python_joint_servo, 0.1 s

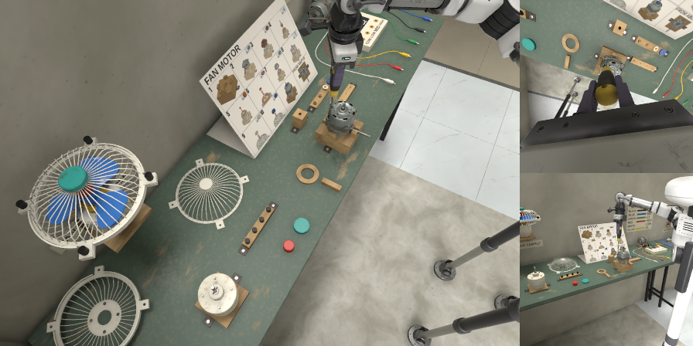R joints 49 105 -78 88 -76 102 7, 777 -30 275, 1 -1 -100, 57 -82 1, 31. Torso joints 632. Base. Camera 563 596 913, 31 -39 -87, -84 -53 -6
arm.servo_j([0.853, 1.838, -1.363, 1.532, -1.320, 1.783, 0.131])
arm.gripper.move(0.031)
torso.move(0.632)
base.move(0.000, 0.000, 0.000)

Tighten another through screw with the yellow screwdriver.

arm.servo_j([0.847, 1.838, -1.360, 1.521, -1.319, 1.793, -0.442])
arm.gripper.move(0.021)
torso.move(0.630)
